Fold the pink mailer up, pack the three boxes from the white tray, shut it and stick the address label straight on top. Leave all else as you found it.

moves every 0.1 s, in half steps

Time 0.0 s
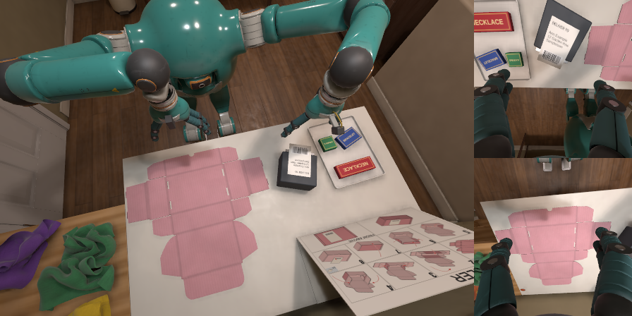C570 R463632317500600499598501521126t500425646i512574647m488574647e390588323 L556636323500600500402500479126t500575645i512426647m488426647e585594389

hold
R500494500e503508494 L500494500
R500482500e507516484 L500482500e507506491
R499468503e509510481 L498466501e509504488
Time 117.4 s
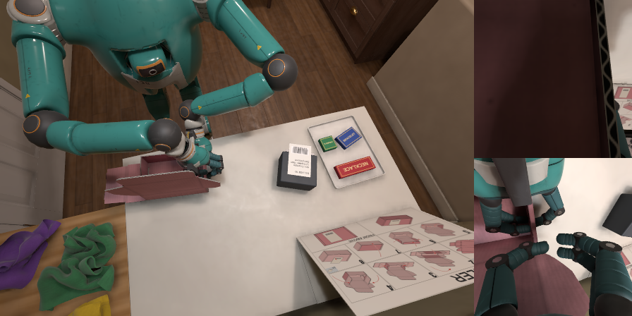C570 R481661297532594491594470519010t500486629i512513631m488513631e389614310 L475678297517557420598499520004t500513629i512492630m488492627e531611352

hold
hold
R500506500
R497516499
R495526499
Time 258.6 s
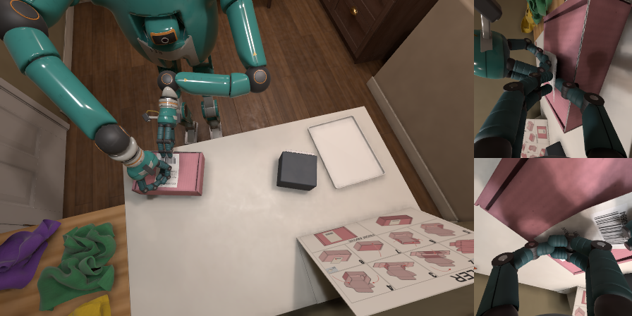C570 R441669291520596479558505581000t500493628i512502627m488503630e386580354 L444664315497540408501592540003t500511646i512491646m488491647e520647378

Lt500507499i500493500m500492500
Lt500507499
Lt500505499m500496500
Lt500503499i500498500
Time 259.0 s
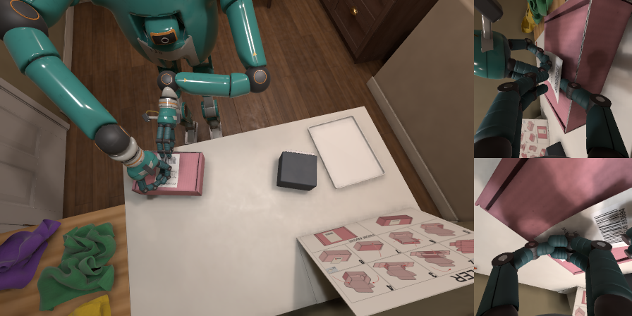C570 R441669291520596479558505581000t500493628i512502627m488503630e386580354 L444664315497540408501592540017t500519645i512485646m488485647e520647378

hold
L501498502t500501500
hold
L500496500e501492495
L500496500t500498500
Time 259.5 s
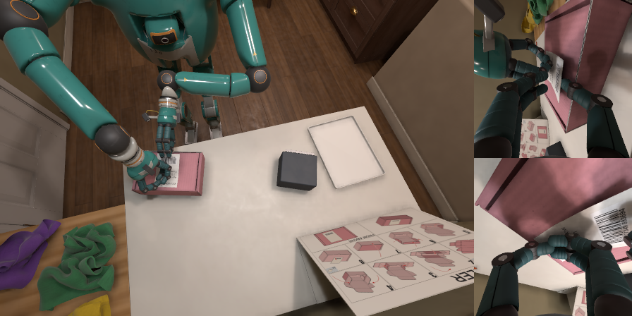C570 R441669291520596479558505581000t500493628i512502627m488503630e386580354 L444663315497540408501592540018t500520645i512485646m488485647e520646377

hold
Lt500497500
L499498503
L500498504t500498500
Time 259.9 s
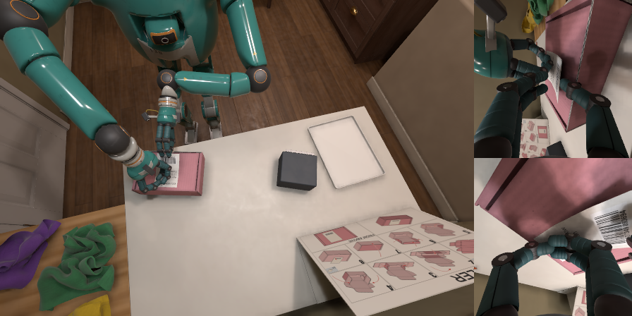C570 R441669291520596479558505581000t500493628i512502627m488503630e386580354 L444663316497540408501592540017t500519646i512485646m488485647e520646377

L499498510t500497499
L500496516
L500496521
L501496522t500496498
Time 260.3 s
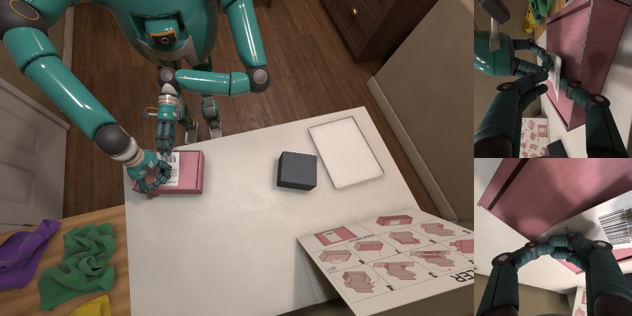C570 R441669291520596479558505581000t500493628i512502627m488503630e386580354 L444662318497540408501592540017t500519646i512485646m488485647e520646377

R496518498 L500496521
L499498514t500499500
L499500505
Lt500501501
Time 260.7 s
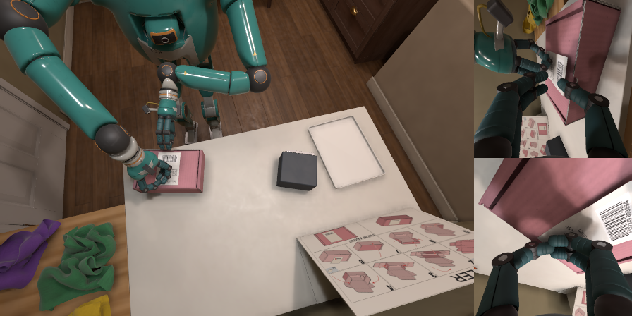C570 R441669291520596479558505581000t500493628i512502627m488503630e386580354 L444661321497540408501592540014t500516645i512485646m488485647e520647378

Lt500501500
L501502497
hold
hold
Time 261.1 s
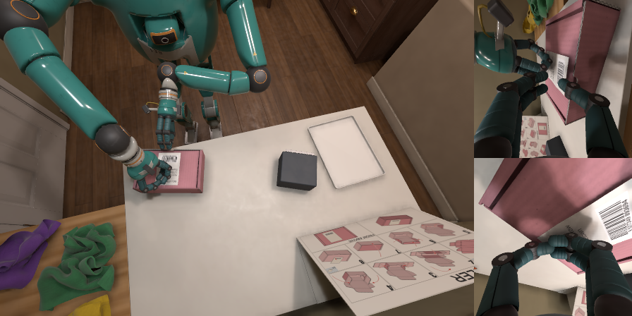C570 R441669291520596479558505581000t500493628i512502627m488503630e386580354 L444661322497540408501592540015t500517645i512485646m488485647e520647378

hold
hold
L500502496
hold
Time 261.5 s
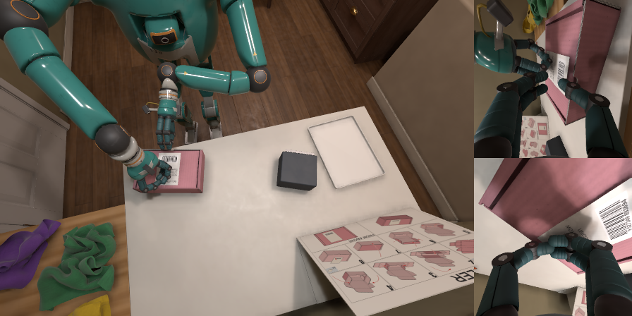C570 R441669291520596479558505581000t500493628i512502627m488503630e386580354 L444661321497540408501592540015t500517645i512485646m488485647e520647378

hold
hold
L500500504
L504496511
L516492519504500500500
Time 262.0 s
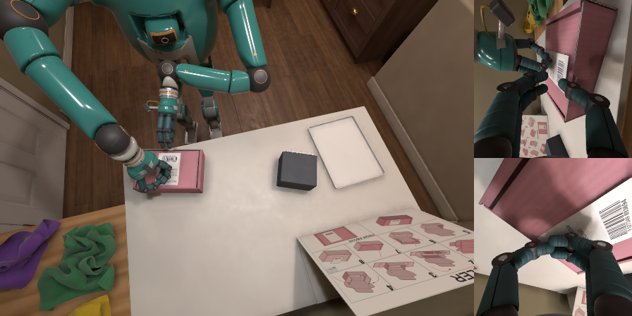C570 R441669291520596479558505581000t500493628i512502627m488503630e386580354 L445660323497541409501591541015t500517645i512485646m488485647e521647378

L534488522507500500500e530488503
R497516499 L559484521512498500500e553480511
R498512501 L578482519513498499500t500504500i500496500m500496500e570474521
R500504504500498500500 L591480516516498500500t500513500i500487500m500487500e581466531
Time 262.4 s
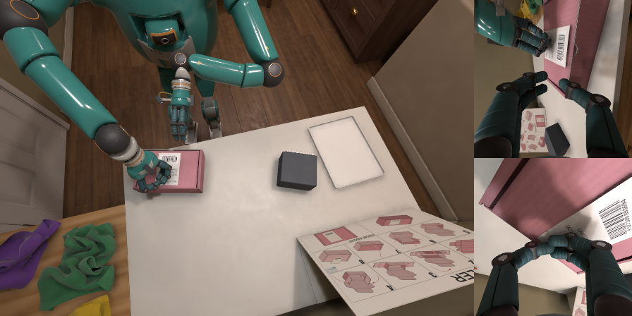C570 R441669291520596479558505581000t500493628i512502627m488503630e386580354 L459657328498549413501587548020t500519645i512482646m488482647e531643381

R505492509 L594480514518496499500t500520500i500480500m500480500e584460536
R508482521500496500500 L593476508518496499500t500518500i500482500m500482500e581450539
R508476533 L591476497519498501500e579440544
R503488540 L589474482522500501500e572432544
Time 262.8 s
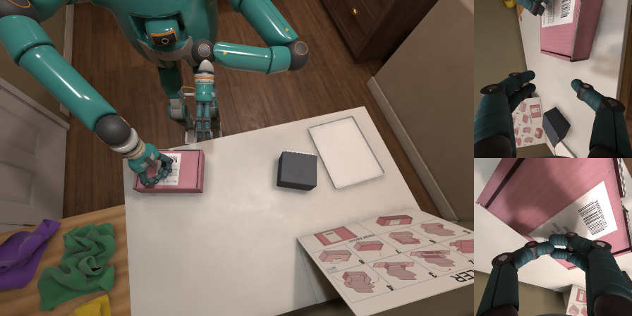C570 R442665296521596479556506582000t500493629i512503630m488503630e385574356 L480652329500560420500580560058t500539646i512464647m488464647e550632390

R500502539 L583472472523500500500t500501500e559432537
R500518528 L565476473521500500500e539446526
R500524516 L548482479513500499500e523464519
R501524509 L527492487507500500500e514478512
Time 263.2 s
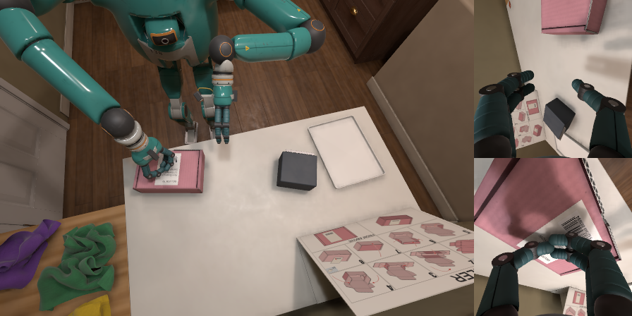C570 R442669302521596479556505582000t500493629i512502630m488503630e385571357 L493647324500570429500571570059t500539645i512463646m488463647e559620396

R499516503 L511498496e505492504
R498506501 Le500498500
R498500501
R499488505
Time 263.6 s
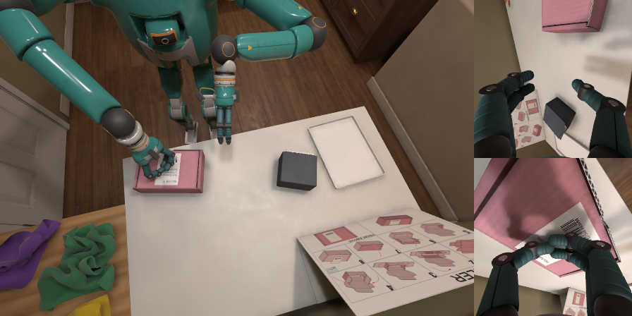C570 R442669302521596480556505582000t500493629i512502629m488503630e385571357 L494647324499570429500571570059t500539645i512463646m488463647e560619397

R499478514
R498478529
R500490539e492474510
R500508535e496488505
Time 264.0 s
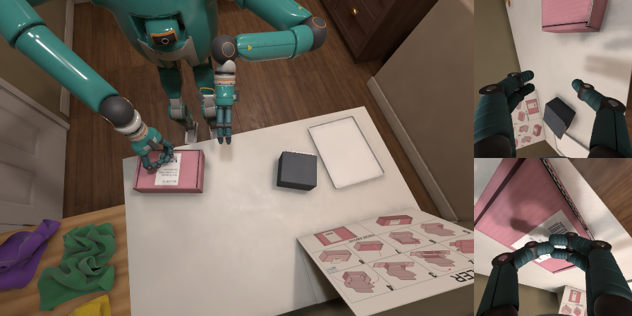C570 R442665309521596479556505582000t500493629i512502630m488503630e384565359 L494647324499570429500571570059t500539645i512463646m488463647e560619397

R500520523
R499524514
R500522507
R499514503
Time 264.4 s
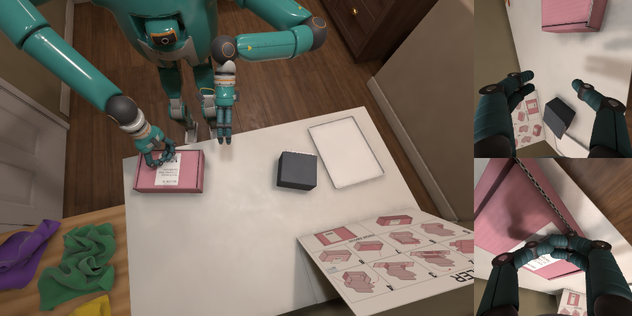C570 R442669312521596479556505582000t500493629i512502629m488503630e385565359 L494647324499570429500571570059t500539645i512463646m488463647e560619397

R500510500
hold
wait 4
L500498500
hold
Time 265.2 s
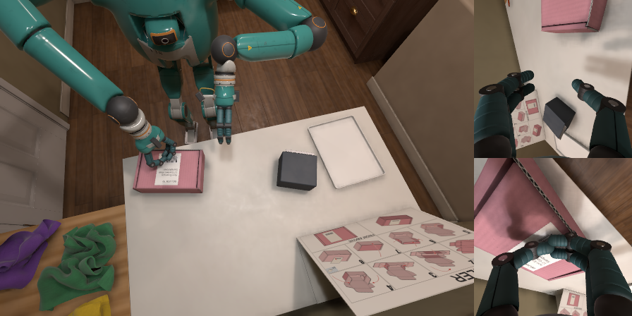C570 R443670312521596480556505582000t500493629i512501628m488503630e385566359 L494647324499570429500571570059t500539645i512463646m488463647e560619397

hold
hold
R497502499
R497492499
R496478500t500494503i500509505m500508503
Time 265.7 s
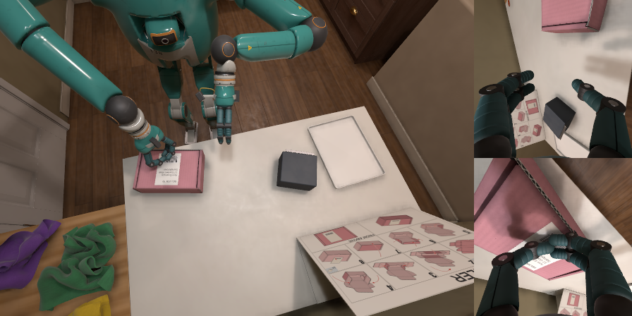C570 R442668312521596480556505582000t500493629i512503630m488503630e385565359 L494647324499570429500571570059t500539645i512463646m488463647e560619397

R492464498t500481506i500522508m500522507
R473460497t500470508i500529508m500529508
R454460497t500475505i500527505m500527505e445478509
R431460494e422484509
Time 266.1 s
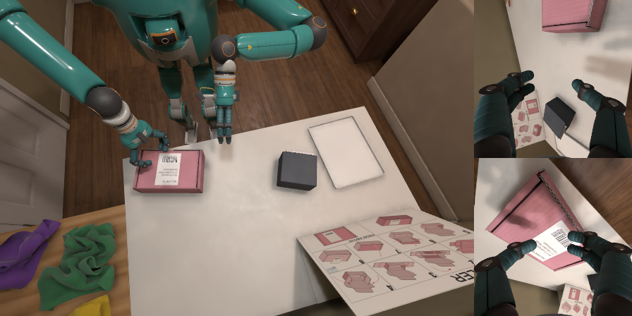C570 R435660311521596479556505582051t500464637i512532638m488533639e378560361 L494647324499570429500571570059t500539645i512463646m488463647e560619397

R416462491e404494510
R409462491e401496517
R409464491e408498521
R409462491i500501500e412504524
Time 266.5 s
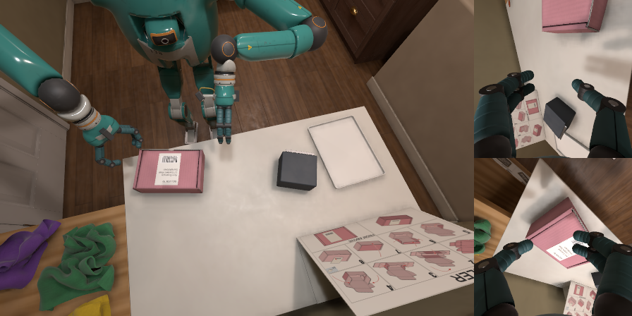C570 R415651309521596479556505582059t500461637i512537638m488537638e357559365 L494647324499570429500571570059t500539645i512463646m488463647e560619397

R410466493e413512526 L500502500
R419468492e429504530
R433474493e450502525
R459482497e469500518
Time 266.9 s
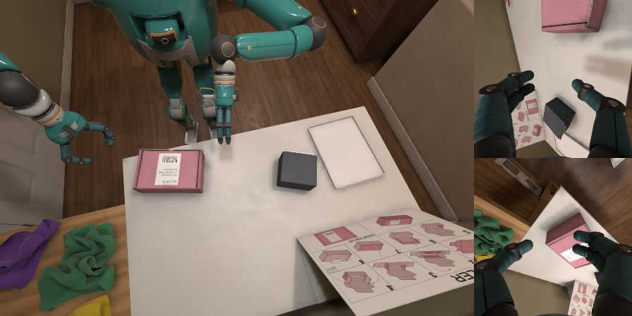C570 R398644308521596480557505582059t500461637i512538638m488537638e341560371 L493647324499570429500571570059t500539645i512463646m488463647e560619397

R480490498
R493500500
hold
R500500500
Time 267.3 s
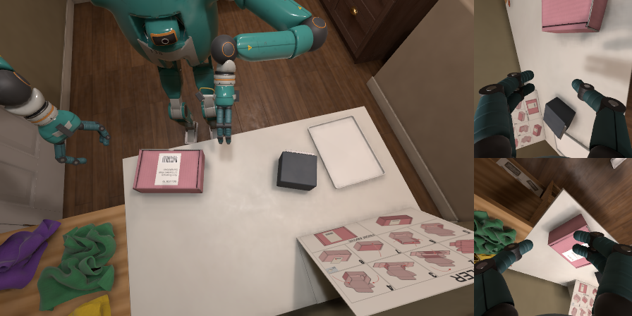C570 R397644308521596480556505582059t500461637i512538638m488537638e339560372 L493647324499570429500571570059t500539645i512463646m488463647e560619397

hold
hold
hold
hold
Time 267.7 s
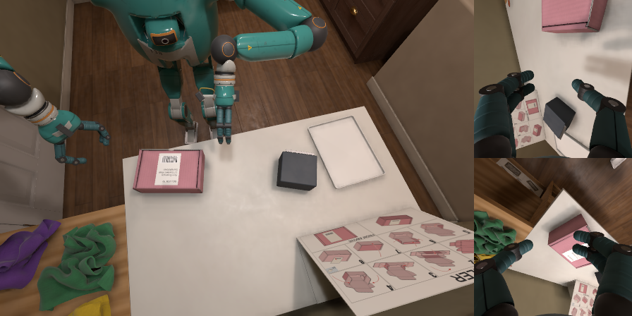C570 R397644308521596480557505582059t500461637i512538638m488537638e339560372 L493647324499570429500571570059t500539645i512463646m488463647e560619397

hold
hold
hold
hold
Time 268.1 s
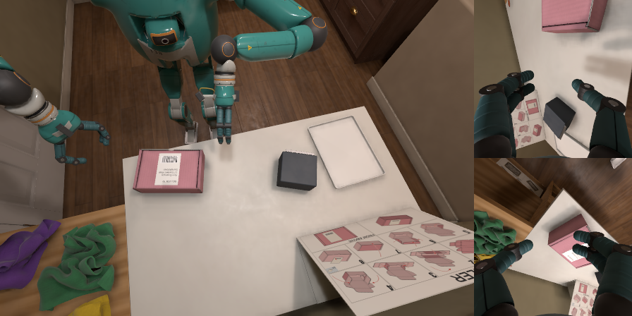C570 R397644308521596480557505582059t500461637i512538638m488537638e339560372 L493647324499570429500571570059t500539645i512463646m488463647e560619397

done
